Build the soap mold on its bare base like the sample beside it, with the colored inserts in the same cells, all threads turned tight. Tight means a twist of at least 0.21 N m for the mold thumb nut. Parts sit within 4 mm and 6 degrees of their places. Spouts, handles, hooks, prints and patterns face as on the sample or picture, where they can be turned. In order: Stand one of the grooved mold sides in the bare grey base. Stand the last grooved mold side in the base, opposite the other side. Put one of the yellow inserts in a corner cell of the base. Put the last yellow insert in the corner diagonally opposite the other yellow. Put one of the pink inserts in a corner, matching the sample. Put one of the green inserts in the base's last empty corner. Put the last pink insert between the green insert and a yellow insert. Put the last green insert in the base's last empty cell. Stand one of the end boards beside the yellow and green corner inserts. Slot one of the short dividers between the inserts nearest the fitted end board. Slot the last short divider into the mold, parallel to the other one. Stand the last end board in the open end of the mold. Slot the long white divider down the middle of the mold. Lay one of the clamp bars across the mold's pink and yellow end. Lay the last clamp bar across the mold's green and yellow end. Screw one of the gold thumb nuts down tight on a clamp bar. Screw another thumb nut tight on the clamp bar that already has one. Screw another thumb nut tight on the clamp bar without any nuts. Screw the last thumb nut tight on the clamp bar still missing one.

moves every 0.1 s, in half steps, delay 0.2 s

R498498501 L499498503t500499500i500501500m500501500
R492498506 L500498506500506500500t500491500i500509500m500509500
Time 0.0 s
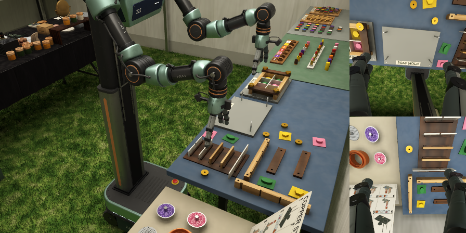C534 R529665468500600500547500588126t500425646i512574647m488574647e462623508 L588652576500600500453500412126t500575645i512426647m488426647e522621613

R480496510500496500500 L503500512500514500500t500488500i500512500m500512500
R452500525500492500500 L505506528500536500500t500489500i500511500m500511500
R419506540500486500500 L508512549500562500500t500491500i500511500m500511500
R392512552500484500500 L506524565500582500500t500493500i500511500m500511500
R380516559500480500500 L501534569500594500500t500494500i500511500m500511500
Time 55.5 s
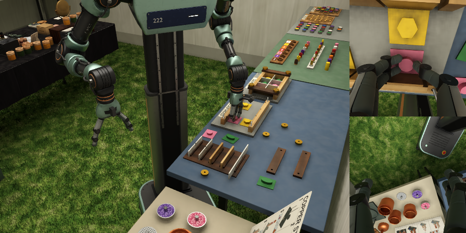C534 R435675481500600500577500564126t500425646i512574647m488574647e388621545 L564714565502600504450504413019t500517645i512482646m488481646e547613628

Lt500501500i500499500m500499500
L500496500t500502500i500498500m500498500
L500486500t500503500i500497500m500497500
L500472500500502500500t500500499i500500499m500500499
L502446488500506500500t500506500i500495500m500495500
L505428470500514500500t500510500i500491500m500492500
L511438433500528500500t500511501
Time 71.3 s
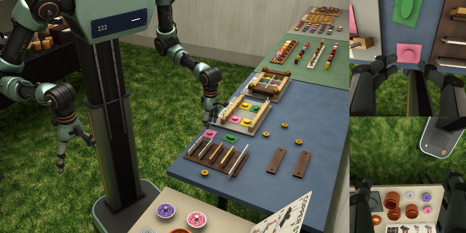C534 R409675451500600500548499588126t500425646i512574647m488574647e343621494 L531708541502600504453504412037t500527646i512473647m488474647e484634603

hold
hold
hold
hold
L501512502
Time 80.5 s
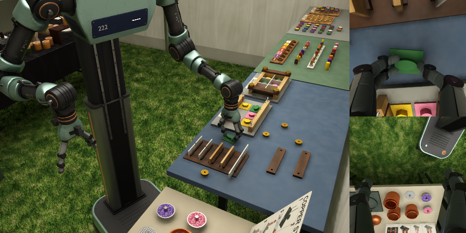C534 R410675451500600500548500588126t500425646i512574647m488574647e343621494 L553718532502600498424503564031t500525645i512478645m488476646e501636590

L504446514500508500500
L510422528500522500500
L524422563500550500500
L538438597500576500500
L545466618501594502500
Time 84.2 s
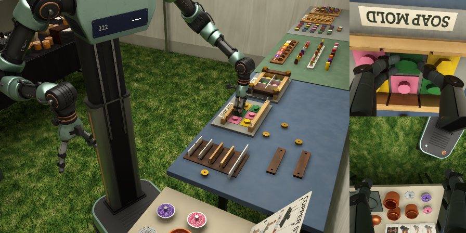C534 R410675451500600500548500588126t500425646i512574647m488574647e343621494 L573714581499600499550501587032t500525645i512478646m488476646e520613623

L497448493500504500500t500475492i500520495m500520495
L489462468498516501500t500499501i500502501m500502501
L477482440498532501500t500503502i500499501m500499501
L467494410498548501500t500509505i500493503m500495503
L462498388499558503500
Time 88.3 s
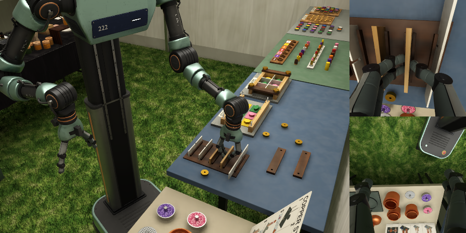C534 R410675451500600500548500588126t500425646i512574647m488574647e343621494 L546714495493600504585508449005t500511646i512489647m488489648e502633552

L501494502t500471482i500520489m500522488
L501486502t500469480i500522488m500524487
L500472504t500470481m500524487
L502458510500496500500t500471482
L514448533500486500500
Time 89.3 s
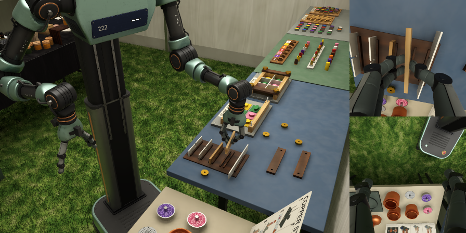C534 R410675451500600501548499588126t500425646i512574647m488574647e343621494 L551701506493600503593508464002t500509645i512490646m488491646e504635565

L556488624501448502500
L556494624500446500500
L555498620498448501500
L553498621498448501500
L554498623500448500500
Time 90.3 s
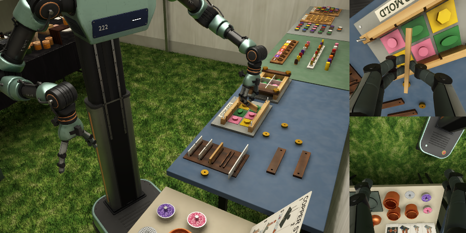C534 R410675451500600500548500588126t500425646i512574647m488574647e343621494 L580695571493600495583509555002t500509645i512490646m488491646e531604623

L545520602500456500500
L533536577500466500500
L515536541500482500500
L504524516500492500500
L499512503
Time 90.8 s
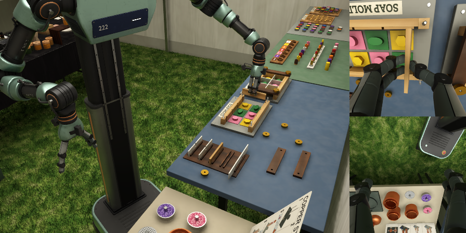C534 R410675451500600500548500588126t500425646i512574647m488574647e343621494 L592699599495600492553509584002t500509645i512490646m488491646e534596627

hold
hold
hold
hold
hold
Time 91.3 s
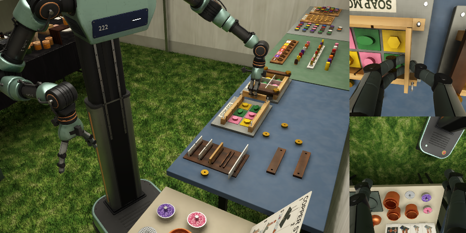C534 R410675451500600500548500588126t500425646i512574647m488574647e343621494 L593703601495600492550510586002t500509645i512490646m488491646e533600625

L497496497
hold
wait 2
L498502501
L498506501
L497510499
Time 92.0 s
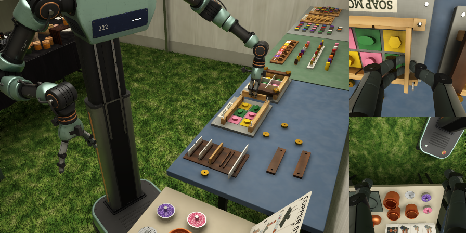C534 R410675451500600500548500588126t500425646i512574647m488574647e343621494 L593703600495600492550510586002t500509645i512490646m488491646e533600625

L497512499
L497508499
L498502501
hold
hold
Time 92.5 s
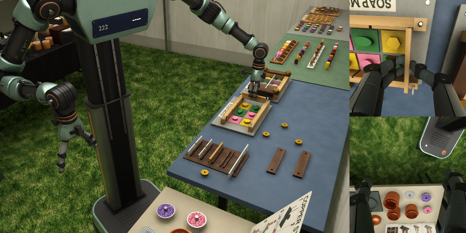C534 R410675451500600500548500588126t500425646i512574647m488574647e343621494 L593706600495600492550510586002t500509645i512490646m488491646e532603623

L498508501
L498518501
L498524501
L500524500498500501500
L498520501t500472483i500523488
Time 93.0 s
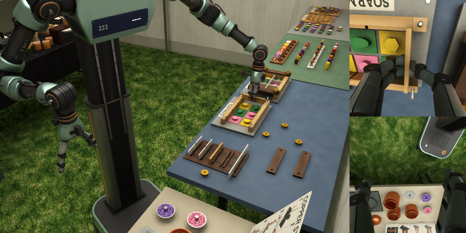C534 R410675451500600500548500588126t500425646i512574647m488574647e343621494 L593708600495600492550510586002t500509645i512490646m488491646e532605621

L497514499
L498508501
hold
hold
hold
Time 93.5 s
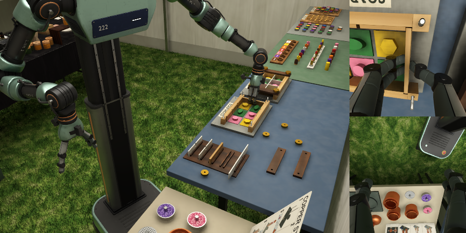C534 R410675451500600500548500588126t500425646i512574647m488574647e343621494 L593713600494599491550511586002t500509645i512491646m488491646e532609617

L498498501t500478488i500518491m500519491
L498496501t500492497i500506498m500507498
Lt500501500i500499500m500499500
L500494500t500502500i500498500m500498500
L500486500t500503500i500497500m500497500
L498472501t500503499i500496499m500496499
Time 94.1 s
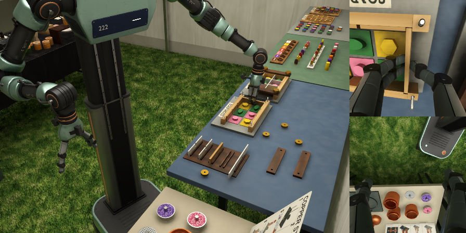C534 R410675451500600500548500588126t500425646i512574647m488574647e343621494 L593713600494599491550511586004t500510645i512490646m488490647e532609617

L499442503t500507500i500494500m500493500
L498418501499500498500t500506500m500495500
L498412501m500496500
L496424500
L497452497
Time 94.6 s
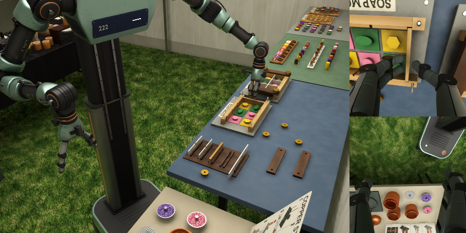C534 R410675451500600500548500588126t500425646i512574647m488574647e343621494 L593702601495600491550510586017t500517645i512484646m488483647e533599626

L497478497
hold
hold
hold
hold
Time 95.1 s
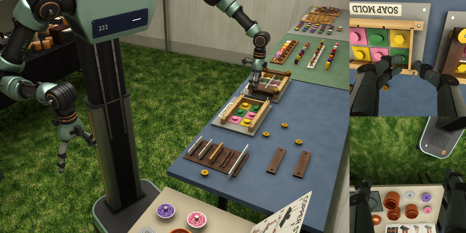C534 R410675451500600500548500588126t500425646i512574647m488574647e343621494 L593691600495599491550510586020t500519645i512482646m488482646e539583630

hold
B499496500
B495484500
B489469499
B486459499
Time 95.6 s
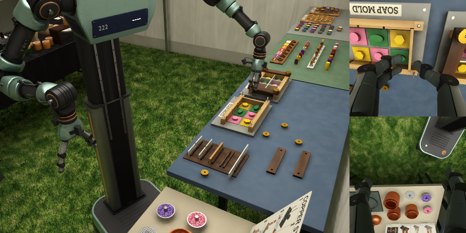C534 R409675451500600500548500588126t500425646i512574647m488574647e342621493 L592692600495599491550511586020t500519645i512482646m488482646e538583630

B486458499
B489466500
B494482500
hold
hold
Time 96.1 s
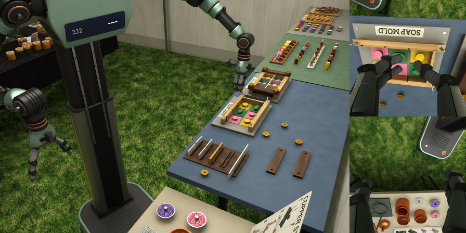C534 R387676443501600501548499588126t500425646i512574647m488574647e322621486 L570689591496600491551509586020t500519645i512482646m488482646e519583622

hold
L502500499501500502500
hold
hold
hold
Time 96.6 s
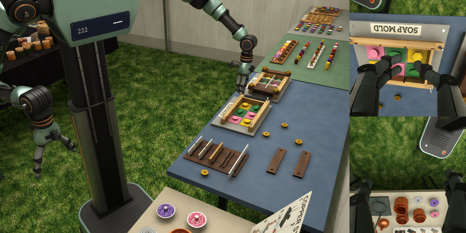C534 R392675445500600500548500588126t500425646i512574647m488574647e324621487 L575693593494599491550511586020t500519645i512482646m488482646e520584623

hold
hold
hold
L492498492500506500500t500501500i500499500
L477496477500514500500
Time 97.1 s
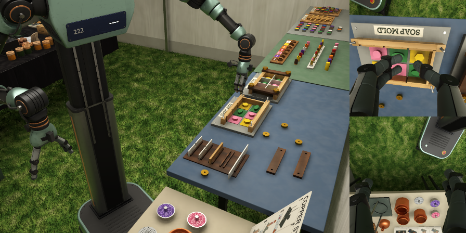C534 R390675444500600500548500588126t500425646i512574647m488574647e323621486 L574691593494599491550510586020t500519645i512482646m488482646e519584622

L457494449500530500500
L437496422500544500500
L426502407501554497500
L422506403499556498500
L419512400500560500500
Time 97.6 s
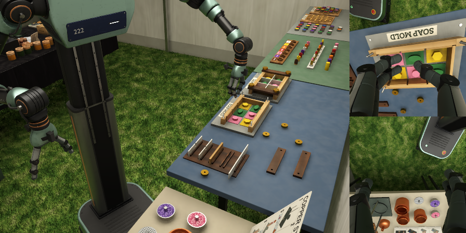C534 R390675444500600500548500588126t500425646i512574647m488574647e323621487 L564691581492599493570510571021t500520645i512481646m488482646e519584623

L418518398500560500500
L420520397500560500500
L419522395500560500500
L421522399499560498500
L418524398499560498500
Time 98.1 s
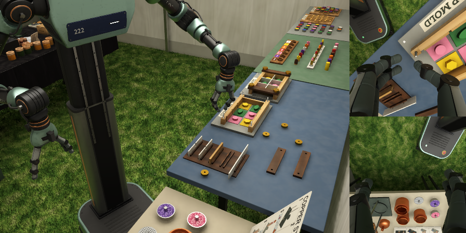C534 R390675444500600500548500588126t500425646i512574647m488574647e323621487 L544696554491600498597510524021t500520645i512481646m488482646e506608617

L419524400501560497500
L420522401500558500500
L424522406500556500500
L430520416500552500500
L448514439500538500500
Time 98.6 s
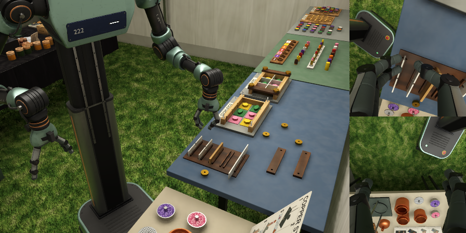C534 R390675444500600500548500588126t500425646i512574647m488574647e323621487 L523702527491600502595509471021t500520645i512481646m488482646e482633591

L470508465499522498500
L489502489
hold
L502500504
hold
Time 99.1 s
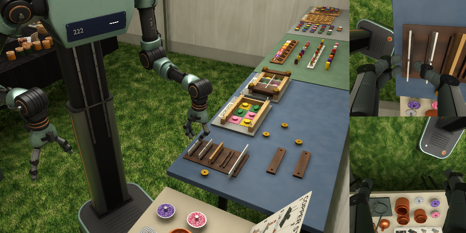C534 R390675444500600500548499588126t500425646i512574647m488574647e323621487 L514705515493600505586508449021t500520645i512481646m488482646e469638574

L501502502
L499514503
L498528501t500496500i500504500m500504500
L498534501t500495500m500505500
L499534503i500504500
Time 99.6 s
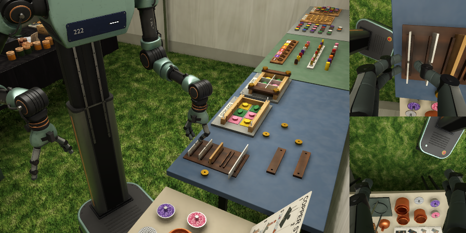C534 R390675444500600500548500588126t500425646i512574647m488574647e323621487 L514707515493600504586508449021t500520645i512481646m488482646e469638574

L499524503t500495500i500504500m500505500
L499514503t500495500i500504500m500505500
Lt500495500i500504500m500505500
Lt500495500i500505500m500505500
Lt500495500i500505500m500505500
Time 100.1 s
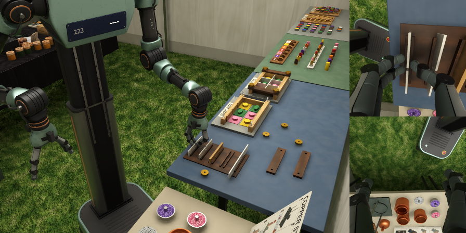C534 R390675444500600500548500588126t500425646i512574647m488574647e323621487 L514714515493600504586508449007t500512645i512487646m488489647e469638573

Lt500498500i500505500m500505500
Lt500501500i500505500m500500499
Lt500488495i500508497m500509496
L499502503t500477487i500515492m500517491
Lt500468479i500521487m500524487
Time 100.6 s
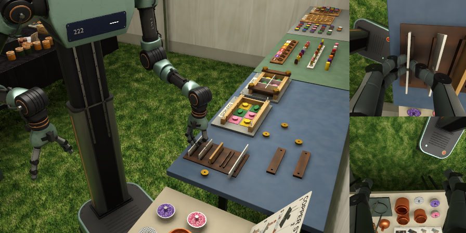C534 R390675444500600500548500588126t500425646i512574647m488574647e323621487 L514714515493600504586508449001t500510646i512493647m488492647e469638573

Lt500471480
Lt500471481i500522488
Lt500472482m500524487
hold
L501496502
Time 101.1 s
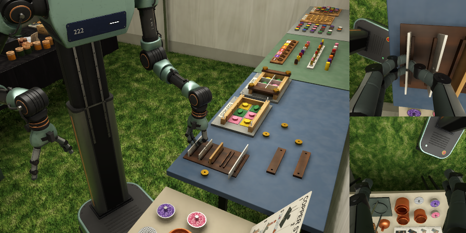C534 R390675444500600500548500588126t500425646i512574647m488574647e323621487 L514714515493600504586508449000t500507644i512493646m488493646e469638573

L501492502
L501480502
L500464504
L513452516500492500500
L533448536501478502500
L557446558501462502500
